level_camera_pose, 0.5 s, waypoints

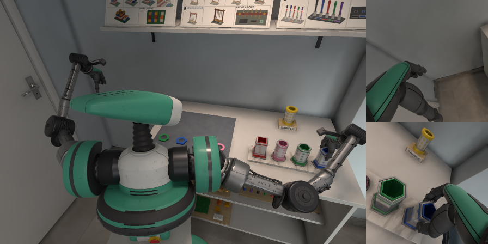R 613 691 664, -1 100 -1, 32 1 95, 43, tips 16 16 125, 24 73 126, 6 75 125, -10 43 56, -22 42 51. L -489 497 1047, 0 100 0, 1 0 -100, 96, tips 15 12 123, 21 -106 124, 4 -106 125, -13 -107 122, -28 -104 102. Base. Camera 784, -3 59 81, 100 5 0
R653673416499600499532501595043t500500500i500500500m500500500r500500500l500500500 L378624512500600500501500400096t500500500i500500500m500500500r500500500l500500500 B500500500

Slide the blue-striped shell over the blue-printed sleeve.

R653673416499600499532501595054t499493500i500509500m500507500r500499501l500499501
